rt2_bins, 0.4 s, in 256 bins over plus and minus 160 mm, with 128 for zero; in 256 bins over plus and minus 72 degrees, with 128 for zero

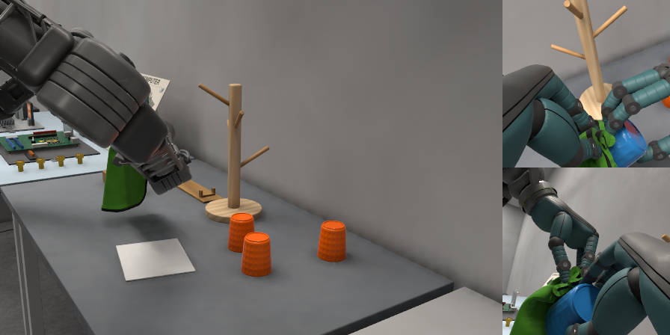R 446 -37 993, 4 88 -47, 46 40 79, 42, tips 15 16 124, 22 73 126, 3 74 126, -13 64 121. L 455 6 1019, -1 -34 -94, -100 6 -1, 2, tips 16 -33 125, 22 -51 126, 4 -49 126, -12 -47 122. Base. Camera 7 -1094 1262, 55 79 -27, 82 -56 2

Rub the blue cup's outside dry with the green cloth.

0 126 119 130 123 93 149 183 128 128 128 128 128 128 128 128 128 128 128 128 128 128 128 128 128 128 255 128 128 128 128 128 128 128 128 128 128 128 128 128 128 128
